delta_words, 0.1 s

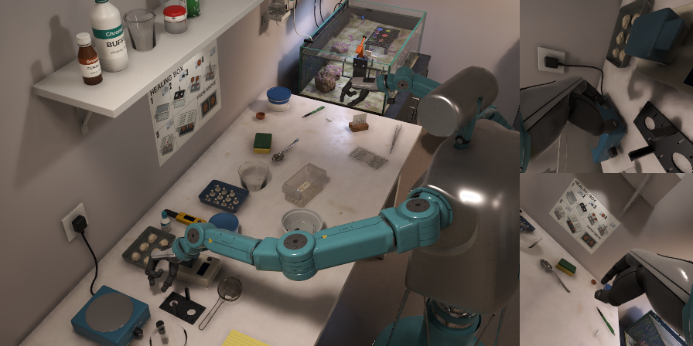R 301 1085 1737, -47 87 16, -82 -50 28, 7, tips 15 31 125, 16 62 126, 6 44 74. L -303 1214 999, -27 87 -42, 85 0 -53, 14, tips 15 -27 124, 15 -67 125, 6 -44 74. Base. Camera 1288, -1 63 77, 100 2 0

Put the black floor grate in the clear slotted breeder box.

R right 0 close 1t500501499i500500500m500500500 L right 24 up 11 near 14 tipaway 0t500500500i500500500m500500500 B500500500
